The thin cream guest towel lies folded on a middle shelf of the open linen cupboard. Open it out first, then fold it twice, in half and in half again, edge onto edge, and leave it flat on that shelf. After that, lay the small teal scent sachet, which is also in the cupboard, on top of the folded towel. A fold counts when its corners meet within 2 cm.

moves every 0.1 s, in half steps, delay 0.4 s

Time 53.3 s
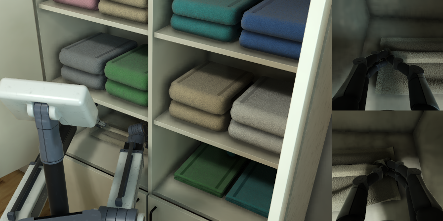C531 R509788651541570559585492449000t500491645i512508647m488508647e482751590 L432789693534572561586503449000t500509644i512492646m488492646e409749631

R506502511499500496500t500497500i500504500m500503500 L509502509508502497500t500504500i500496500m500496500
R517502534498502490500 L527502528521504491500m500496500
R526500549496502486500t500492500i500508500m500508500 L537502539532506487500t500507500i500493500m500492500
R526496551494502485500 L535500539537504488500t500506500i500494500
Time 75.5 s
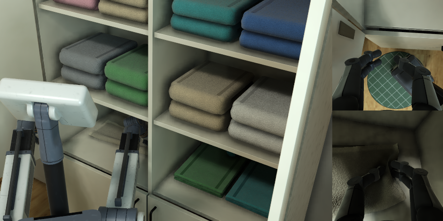C531 R508791655550576542582475448011t500486643i512515645m488514645e477750605 L390775620520593531585500447026t500522645i512479647m488479647e381729578

Rt500502500i500498500m500497499
Ri500498500
hold
Rt500502500i500498500
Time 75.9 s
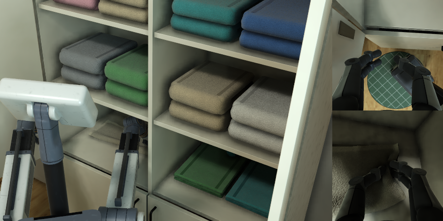C531 R508791655550576542582474449007t500488643i512513645m488512646e477750605 L390775620520593531585500447026t500522645i512479647m488479647e381729578

Rm500497500
Rm500497499
Rt500502499i500498499m500496499
Rt500503499
hold
R500500500
R500498500
R498492500
R496486501
R488478504497500496500
R483472507497500492500
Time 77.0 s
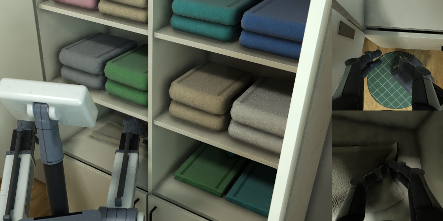C531 R508791655550576542582474449003t500490644i512510645m488511646e477750605 L390775620520593531585500447026t500522645i512479647m488479647e381729578

R481468509496500490500
R483470509496500490500
R489480506
hold
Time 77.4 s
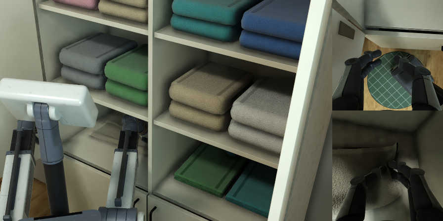C531 R506787656551576541582472449003t500490644i512510645m488511646e476748606 L390775620519593531585500447026t500522645i512479647m488479647e381729578

hold
hold
hold
R494498501502500498500
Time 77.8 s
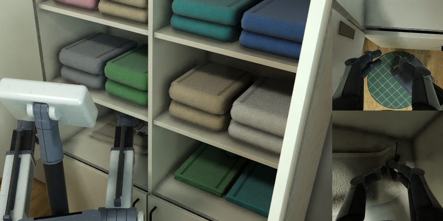C531 R504782657555574539580467450003t500490644i512510645m488511646e471744609 L390775620520593531585500447026t500522645i512479647m488479647e381729578

R470486513501500492500
R440472530500498488500
R425470538500498486500
R421476539500500488500
R419486541499500492500i500498500
R420492543
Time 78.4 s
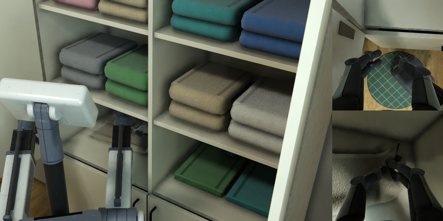C531 R499780659557572540579464450003t500490644i512510645m488511646e468743610 L390775620519593531585500447026t500522645i512479647m488479647e381729578

R420498543m500496499
R419502541
R419506541
R421512541502502502500
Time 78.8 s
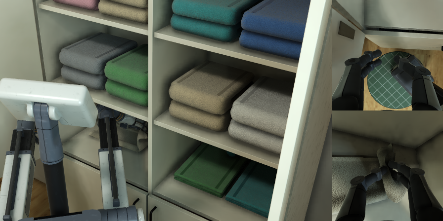C531 R483775668562567540577458451003t500490644i512510645m488511646e452741619 L390775620519593531585500447026t500522645i512479647m488479647e381729578

R423520541503502506500
R425524540505500507500
R433524535506500509500
R440524530507500509500t500503499
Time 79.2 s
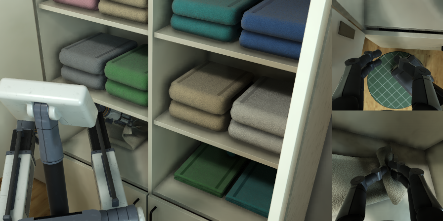C531 R466776677562567540576458451002t500490644i512509645m488510646e437740629 L390775620519593531585500447026t500522645i512479647m488479647e381729578

R453522524508500511500
R461520520508500511500
R464520518508500513500
R466518516508500511500
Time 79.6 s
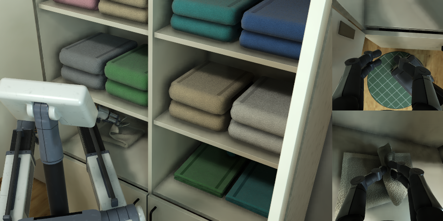C531 R450781686559569541578464449003t500490644i512509645m488510646e425743637 L390775620520593531585500447026t500522645i512479647m488479647e381729578

R481512509505500507500
hold
hold
hold
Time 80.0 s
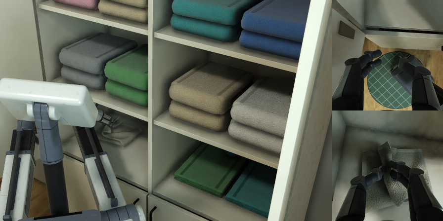C531 R441785690554571545580473447002t500490644i512509645m488510646e419746640 L390775620520593531585500447026t500522645i512479647m488479647e381729578

hold
hold
R500498498
hold
hold
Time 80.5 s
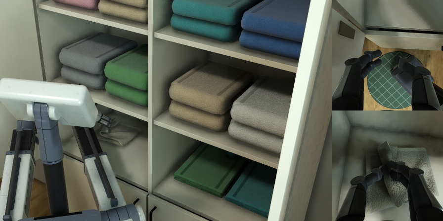C531 R440786691552572546581476446002t500490644i512509645m488510646e418747640 L390775620520593531585500447026t500522645i512479647m488479647e381729578

hold
R497484496504498499500
R495472495510496496500
R491480495508498499500
R489500498504500501500
R488518500501500504500m500496499
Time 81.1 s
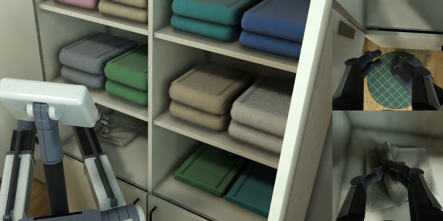C531 R440786691552572546581476446002t500490644i512509645m488510646e418746640 L390775620520593531585500447026t500522645i512479647m488479647e381729578

R490526500
R494518501498500502500
Ri500498500
hold
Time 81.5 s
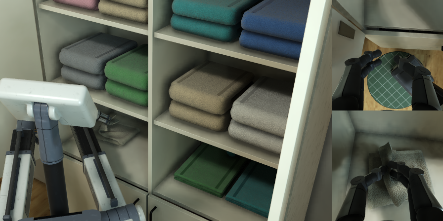C531 R438782691552569550581478446002t500490644i512509645m488510646e417745638 L390775620520593531585500447026t500522645i512479647m488479647e381729578

hold
Rt500504499
R513486492501500496500m500496498
R535458480500500490500
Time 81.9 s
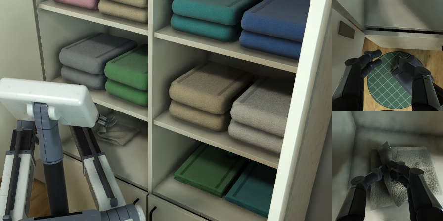C531 R437786691551571549582479447002t500490644i512509645m488510646e416747639 L390775620520593531585500447026t500522645i512479647m488479647e381729578

R556442469499498484500i500498499m500495498
R569444463499498482500
R574456458499498482500
R578464457497498484500
R580474455498498486500
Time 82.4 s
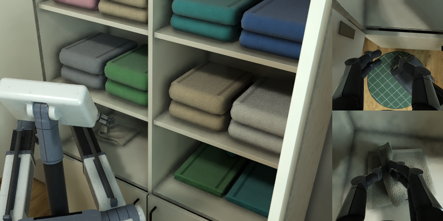C531 R440782690553569550581476447002t500491644i512508646m488510646e418745637 L390775620520593531585500447026t500522645i512479647m488479647e381729578

R584482454498498488500
R584488452496498490500
R586496454497498496500
R586504454
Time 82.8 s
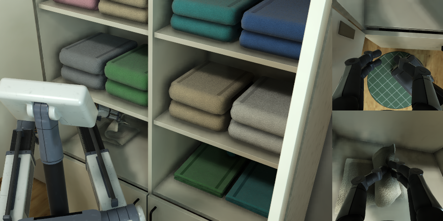C531 R455771682560562550579466449001t500491644i512508646m488510646e428740628 L390775620520593531585500447026t500522645i512479647m488479647e381729578

R586508452498500502500
R584508452498502502500
R584506452498502502500
R565506463
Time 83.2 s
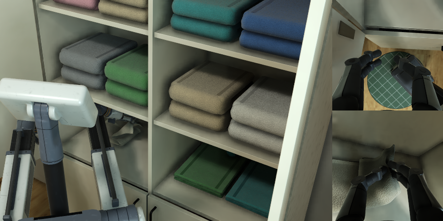C531 R473769672563559550577460451001t500491644i512508646m488510646e442739618 L390775620520593531585500447026t500522645i512479647m488479647e381729578

R533504481
R507502495500500500500
hold
hold
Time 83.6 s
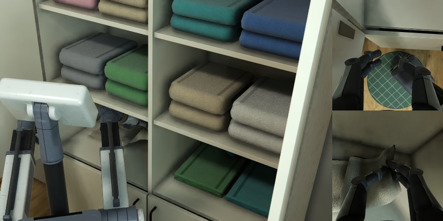C531 R491770663562561549578461451001t500491644i512508646m488510646e458740609 L390775620520593531585500447026t500522645i512479647m488479647e381729578

hold
hold
hold
hold
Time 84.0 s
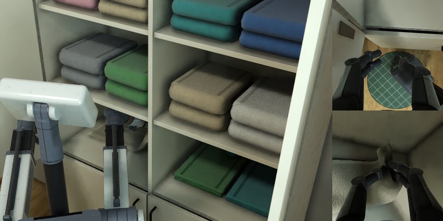C531 R495770660562561549578461451001t500491644i512508646m488510646e461740606 L390775620520593531585500447026t500522645i512479647m488479647e381729578

hold
hold
hold
hold
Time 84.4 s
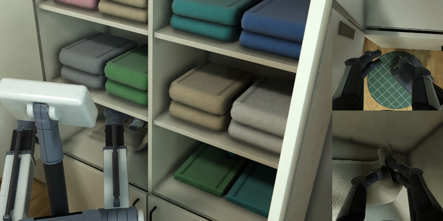C531 R495770660562561549578461451001t500491644i512508646m488510646e461740606 L390775620520593531585500447026t500522645i512479647m488479647e381729578

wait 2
R466508517496504503500
R435516535490508504500
R418518545490510504500
R420514543492510503500
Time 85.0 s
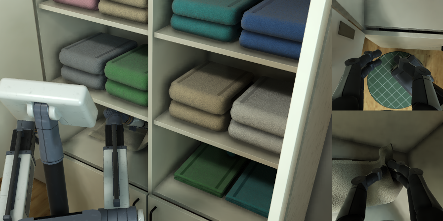C531 R495770660562561549578461451001t500491644i512508646m488510646e461740606 L390775620520593531585500447026t500522645i512479647m488479647e381729578

R419510541495508505500
R419508541499506504500
R419510541501504506500
R419514541503504506500
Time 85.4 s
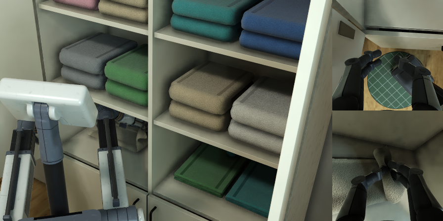C531 R482773668563565543576460449001t500491644i512508646m488510646e451740616 L390775620519593531585500447026t500522645i512479647m488479647e381729578

R421520541505504507500
R425526540507504509500
R435526535508504511500
R442524529508502511500
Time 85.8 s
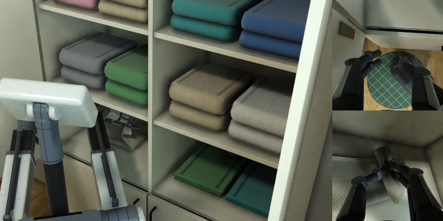C531 R465775676562568539575462446001t500491644i512508646m488510646e437740628 L390775620519593531585500447026t500522645i512479647m488479647e381729578

R453522524507500509500
R458520519507498509500
R462520516507498509500
R468518515507500509500
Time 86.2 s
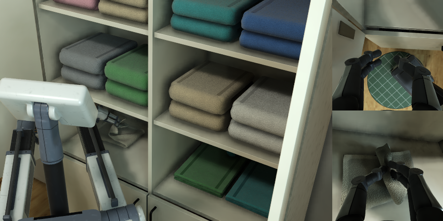C531 R450780685559570540575469442001t500491644i512508645m488510646e424743637 L390775620520593531585500447026t500522645i512479647m488479647e381729578

R481512509505500507500
R492504503
hold
hold
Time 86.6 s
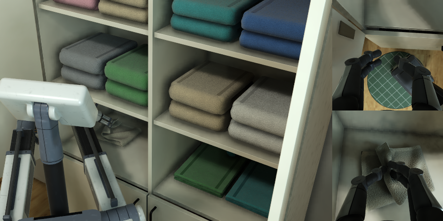C531 R441785689555571544577477441001t500491644i512508645m488510646e418746639 L390775620520593531585500447026t500522645i512479647m488479647e381729578

R502500498
hold
R502500498
R504500497
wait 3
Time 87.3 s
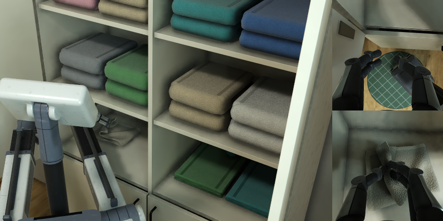C531 R439786690553572545578480441001t500491644i512508645m488510646e417746640 L390775620520593531585500447026t500522645i512479647m488479647e381729578

R500500498t500503499i500499500m500496499
Rt500498500i500503501m500501500
Rt500493501i500507501m500505500
Rt500492501i500508501m500507500
Rm500506500
hold
Rm500501500
